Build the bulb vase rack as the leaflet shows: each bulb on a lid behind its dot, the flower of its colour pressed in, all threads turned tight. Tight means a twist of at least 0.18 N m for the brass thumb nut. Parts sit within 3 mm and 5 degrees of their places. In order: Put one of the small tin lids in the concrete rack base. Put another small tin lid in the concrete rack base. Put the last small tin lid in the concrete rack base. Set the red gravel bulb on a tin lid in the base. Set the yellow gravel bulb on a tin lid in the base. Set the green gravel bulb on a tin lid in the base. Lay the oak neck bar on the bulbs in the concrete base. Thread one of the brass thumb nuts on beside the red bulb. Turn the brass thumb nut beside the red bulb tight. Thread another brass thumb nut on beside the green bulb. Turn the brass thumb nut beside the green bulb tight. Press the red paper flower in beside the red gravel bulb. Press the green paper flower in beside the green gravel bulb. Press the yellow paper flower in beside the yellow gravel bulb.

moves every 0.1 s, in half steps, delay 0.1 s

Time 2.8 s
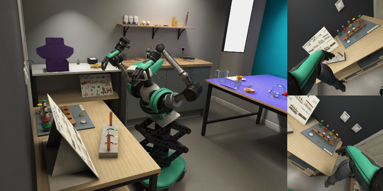C518 R447589662500600500412500453096t515488623i521606624m504606625r487607622l472604602e445587742 L502589589499600500588501548096t515512623i521394624m504394625r487393622l472396602e581601587

hold
R501494501 L501494501
R504484501e496492493 L504484501e507484504
R506472503499500501500e494482491 L506472503499500501500e514468509
R508460503e499468496 L507460504e521454510
R507452504e503460497 L506454506e518446510
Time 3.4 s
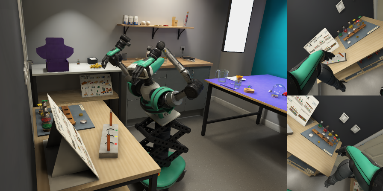C518 R448583663500600499412499453096t515488623i521606624m504606625r487607622l472604602e445583740 L502584590499600499588502548096t515512623i521394624m504394625r487393622l472396602e584595589

R503444503e507454496 L503446503e517438514
R500450500e507456499 L500450500e515440513
R500454500501500501500e508456500 L500452500e517444512
R500456500e508458503 L500456500e515446510
R500460500499500501500e507460504 L500460500500500503500e515450507
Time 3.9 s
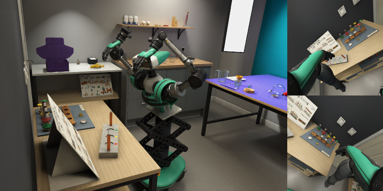C518 R449569663499600499412499453096t515488623i521606624m504606625r487607622l472604602e447571740 L503570590499600499588502548096t515512623i521394624m504394625r487393622l472396602e588579593

R500462500e507460504 L500460500e514450506
R500458500e510458504 L500458500500500500500e513448507
R500460500e508458503 L500462500e511448509
R499462499e508460503 L499462501e510448507
R497462500e507460504 L497462500e511450506
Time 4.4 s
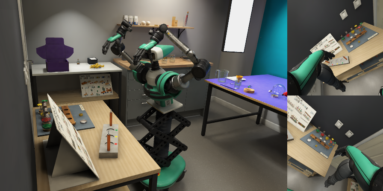C518 R449559663499600499412498453096t515488623i521606624m504606625r487607622l472604602e449560741 L503559590498600499588502548096t515512623i521394624m504394625r487393622l472396602e591565595

R497460500e508458503 L499458499e510448507
R500460500e508460503 L499458499e510448507
R500460500501500499500e508460500 L499460499e507448507
R499460499e508460500 L499462499e508450506
R496462499e507460502 L497462500e508450506
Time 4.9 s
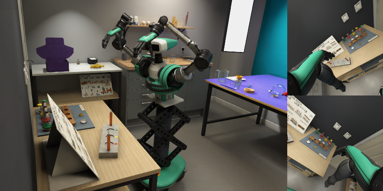C518 R448548663500600500412500453096t515488623i521606624m504606625r487607622l472604602e452549742 L503549590498600499588502548096t515512623i521394624m504394625r487393622l472396602e593551597

R496462499e507460504 L497460500501500499500e506448506
R497466500e506464503 L497464500e506452503
R497474500e501468504 L496474499e508460500
R496486499e499482501 L497486497e504476499
hold
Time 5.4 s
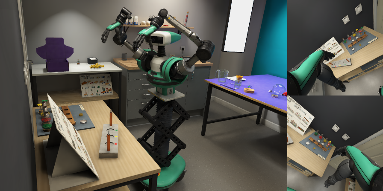C518 R447540663500600499412499453096t515488623i521606624m504606625r487607622l472604602e453541742 L502541590499600499588501548096t515512623i521394624m504394625r487393622l472396602e594539598

L499502499
L497498500
hold
hold
hold
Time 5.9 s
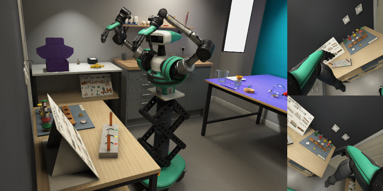C518 R447541662500600499412499453096t515488623i521606624m504606625r487607622l472604602e452541742 L501541589499600500588501548096t515512623i521394624m504394625r487393622l472396602e594540598

Rr500497501
Ri501500500m501500500r500476499l501488505
Ri502500500m502500500r501442481l505457504
Ri502500500r502440455l507438480
Rr503463450l505451456
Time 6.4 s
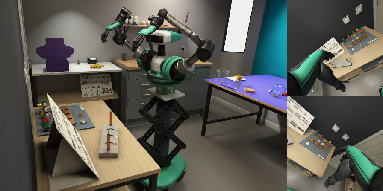C518 R447541662500600499412499453096t515488623i523605624m506606625r488550602l476560605e452541742 L501541589499600500588501548096t515512623i521394624m504394625r487393622l472396602e594540598

Rl503479458
hold
Rl500501492
Rr500500498l500501497 B501501501
Rr500500498l500500498 B504506505
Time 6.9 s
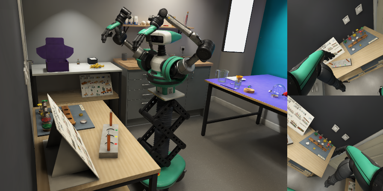C518 R447541662500600499412499453096t515488623i523606624m506606625r490540569l479539561e452541742 L502541589499600499588501548096t515512623i521394624m504394625r487393622l472396602e594540597

Rr500501497l500500499 B509516513
R500500492501500499500r500500498 B515526521
B520535529
Rr500500499 B525543535
B528549540
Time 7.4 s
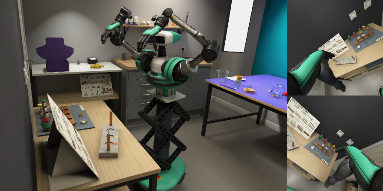C518 R450541637500600500416500445096t515488623i523606624m506606625r490540566l478539560e449541716 L511541569499600499583501555096t515512623i521394624m504394625r487393622l472396602e603540585

B530554544
B531557547
B533559548
B532558548
B531555545
